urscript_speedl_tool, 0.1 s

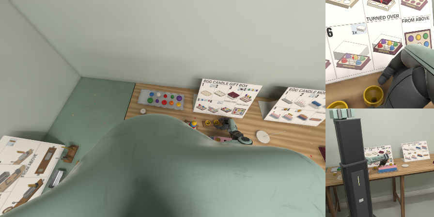R 452 841 282, -43 82 39, 68 0 74, 32, tips 20 21 149, 20 91 150, 8 52 89, -13 49 79. Base. Camera 1684, 0 90 44, 100 0 0

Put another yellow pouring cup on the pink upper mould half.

speedl(in_tool([0.003, 0.003, 0.029, -0.04, 0.03, 0.01]), a=5)
rq_move(186)
set_thumb([0.000, 0.000, 0.000])
set_index([0.000, 0.000, 0.000])
set_middle([0.000, 0.000, 0.000])
set_ring([0.000, 0.000, 0.000])
set_base([0.000, 0.000, 0.00])
